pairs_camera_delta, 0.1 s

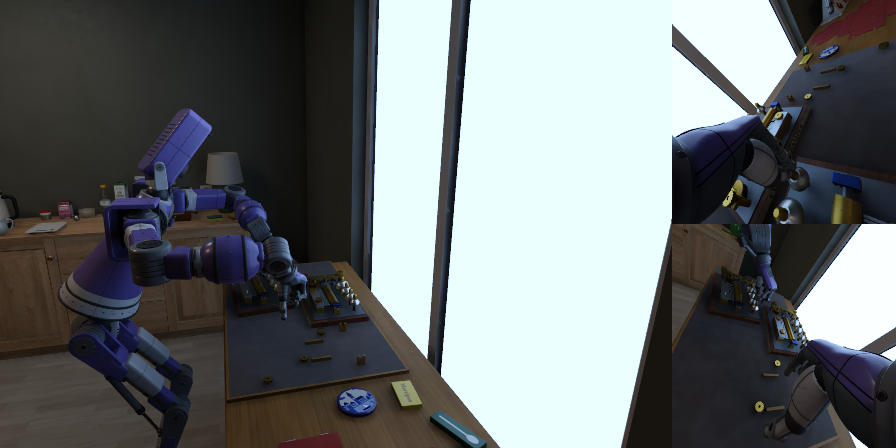R -128 237 1182, 0 96 26, 31 -25 92, 47, tips 15 4 124, 15 89 126, 7 43 74, -10 40 66. L -209 217 1600, 0 96 27, -90 -12 42, 0, tips 15 -44 123, 25 -49 125, 6 -48 125, -10 -41 62. Base. Camera 748, 0 -96 -27

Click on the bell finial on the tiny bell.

R: position x=+0 y=+0 z=+0 grip=-1 thumb thumb_x=+0 thumb_y=+1 thumb_z=+0 index index_x=+0 index_y=+0 index_z=+0 middle middle_x=+0 middle_y=+0 middle_z=+0 ring ring_x=+0 ring_y=+0 ring_z=+0 | L: position x=-1 y=-11 z=-3 rotation rx=+0.0 ry=+0.2 rz=+0.3 thumb thumb_x=+1 thumb_y=-5 thumb_z=-2 index index_x=-2 index_y=+4 index_z=-2 middle middle_x=+0 middle_y=+3 middle_z=-1 ring ring_x=+0 ring_y=+0 ring_z=+0 | base forward=+0 left=+0 turn_left=+0.0
